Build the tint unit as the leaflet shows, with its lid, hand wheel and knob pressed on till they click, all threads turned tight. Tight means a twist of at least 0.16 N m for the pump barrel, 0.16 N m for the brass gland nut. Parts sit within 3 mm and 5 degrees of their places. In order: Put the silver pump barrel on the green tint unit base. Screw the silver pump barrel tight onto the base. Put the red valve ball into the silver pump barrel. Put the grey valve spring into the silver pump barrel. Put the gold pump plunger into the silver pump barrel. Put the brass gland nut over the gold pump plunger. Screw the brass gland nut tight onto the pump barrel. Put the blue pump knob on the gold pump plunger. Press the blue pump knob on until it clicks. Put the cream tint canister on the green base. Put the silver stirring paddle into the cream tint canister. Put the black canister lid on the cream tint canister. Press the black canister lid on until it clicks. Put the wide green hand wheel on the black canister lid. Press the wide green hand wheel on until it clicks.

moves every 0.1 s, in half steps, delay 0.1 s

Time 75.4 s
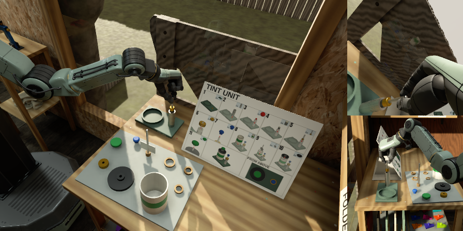C545 R511649430533594487556491582000t520545648i522567650m508554578r486551569e397623412

R502502498502500500500
R502508496
R500512496
R498510498
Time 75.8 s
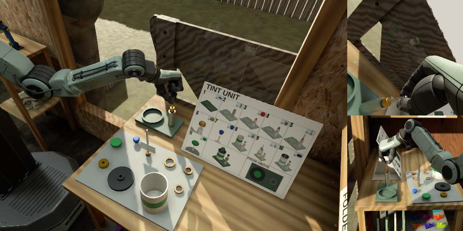C545 R511650430533594488556490582000t520545648i522567650m508554578r486551569e397624412

R500504500
hold
hold
R500508500
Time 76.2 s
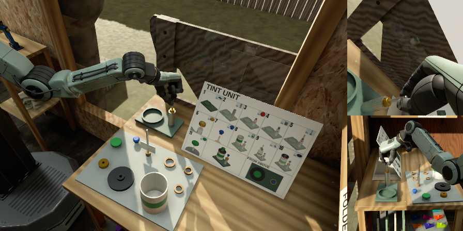C545 R511652430533594488556491582000t520545648i522567650m508554578r486551569e396624412

R500518500
R500522500
R498520500
R498512500
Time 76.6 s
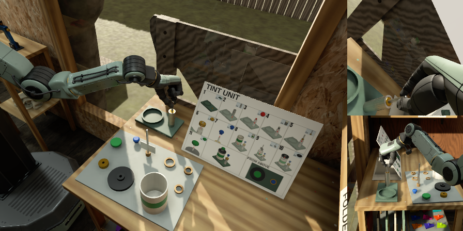C545 R511656430533594488556491582000t520545648i522567650m508554578r486551569e396625412

hold
hold
R500500500502500500500t501505499i501495499
Rt500502500i500498500
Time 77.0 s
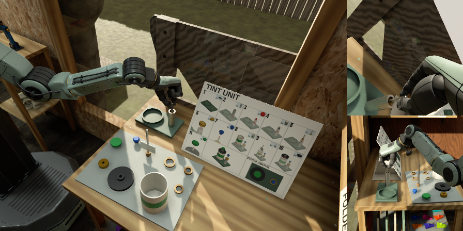C545 R511657430533594488556490582000t520545648i522567650m508554578r486551569e395625412

Rt500499500i500500499
Ri500501500
Rt500499500i500501500
Ri500501500
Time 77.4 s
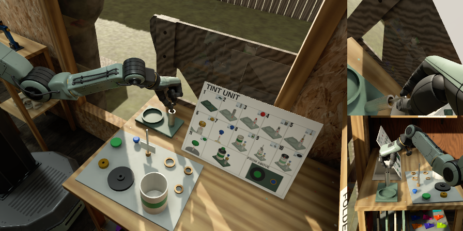C545 R511657430533594489556490582000t520543649i522568650m508554578r486551569e395625412

Rt500497500i499503500
R500496500t500494500i499507500m500500502r500499503
R500478500t500494500i499507500r500499506
R500460500m500497506r500498507
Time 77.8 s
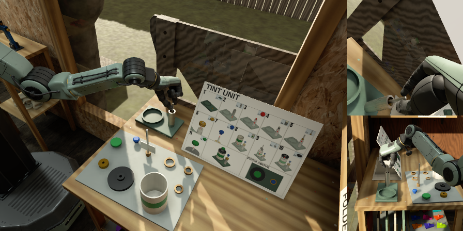C545 R511656430533594489556490582006t519539649i521573650m508554579r486550571e395625412

R500456500m500499505r500499506
R500460500i500501500m500500503r500499504
R500476500m500500503r500500503
Rm500500503
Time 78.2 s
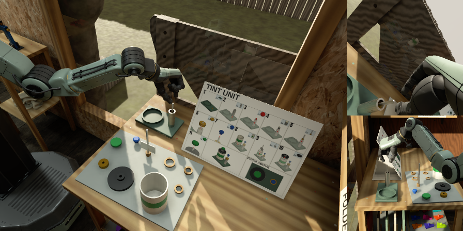C545 R511648430533594489556490582009t519536649i521576650m508552584r486548578e397623412

hold
Rm500500503
Rm500500503
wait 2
Rt500494501i500507502m499500505
Rt500480503i501522503m498506525
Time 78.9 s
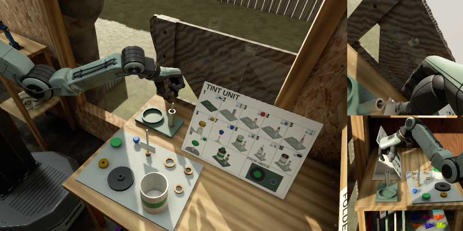C545 R511647430533594489556490582009t519536649i521577650m508552590r486548580e397623412

Rt500464501i504536501m498532550
Rt500460498i507534498m501561551
Rt500471496i506525496m502563530
Ri506512497m501540507
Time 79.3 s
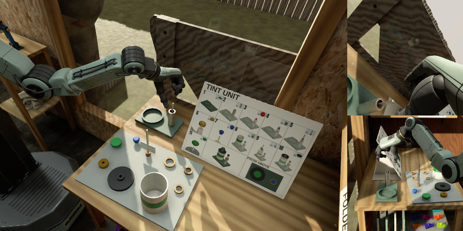C545 R511647430533594489556490582078t519501651i525613652m507584642r486548580e397623412

Rm501517500
hold
hold
R487488487500500502500t500506501i500498500m500499499
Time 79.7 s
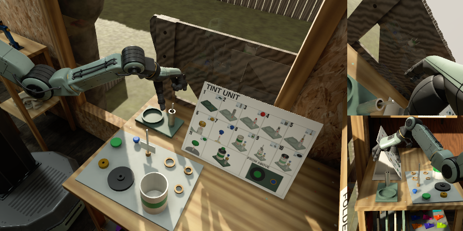C545 R511647430533594489556490582115t519487647i531625649m508625650r486548580e397623412

R469482473500500504500t500510502i500495501m500495500
R447498454503502506500t500512501i500492500m500492500
R428520435505504509500t500511500i500491500m500490500
R417534425505506511500t500510500i500490500m500489500
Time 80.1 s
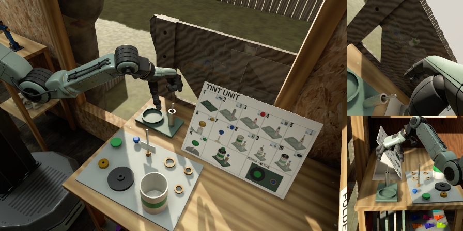C545 R506645426532594489557490582108t519495649i531621650m508622650r486548580e394626409

R415540423506506513500t500509500i500491500m500489500
R413546423508506515500t500510500i500490500m500489500
R413546423508508517500t500511500i500490500m500490500
R415548423508508517500t500510500i500489500m500490500
